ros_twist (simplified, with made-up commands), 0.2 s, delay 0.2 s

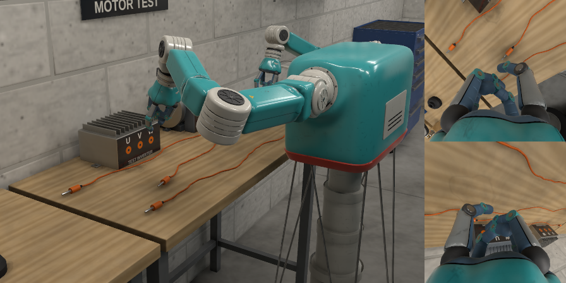R 398 -189 137, 1 31 -95, 36 88 29, 30, tips 0 -14 121, -12 0 96, 0 30 123, 17 0 76. L 366 446 188, 34 -4 -94, 10 -99 8, 31, tips 0 14 121, -12 0 97, 0 -30 123, 17 0 76. Base. Camera -494 1421 600, 54 -77 -34, -82 -58 1

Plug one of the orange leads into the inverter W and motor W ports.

right_twist: {linear: {x: 0.056, y: -0.056, z: -0.041}, angular: {x: -0.34, y: -0.09, z: 0.65}}
right_gripper: {position: 0.030}
right_thumb: {thumb_x: 0.000, thumb_y: 0.000, thumb_z: 0.000}
right_index: {index_x: 0.000, index_y: 0.000, index_z: 0.000}
right_middle: {middle_x: 0.000, middle_y: 0.000, middle_z: 0.000}
right_ring: {ring_x: 0.000, ring_y: 0.000, ring_z: 0.000}
left_twist: {linear: {x: 0.005, y: -0.012, z: -0.053}, angular: {x: 0.06, y: 0.17, z: 0.54}}
left_gripper: {position: 0.030}
left_thumb: {thumb_x: 0.000, thumb_y: 0.000, thumb_z: 0.000}
left_index: {index_x: 0.000, index_y: 0.000, index_z: 0.000}
left_middle: {middle_x: 0.000, middle_y: 0.000, middle_z: 0.000}
left_ring: {ring_x: 0.000, ring_y: 0.000, ring_z: 0.000}
cmd_vel: {linear: {x: 0.000, y: 0.000}, angular: {z: 0.00}}
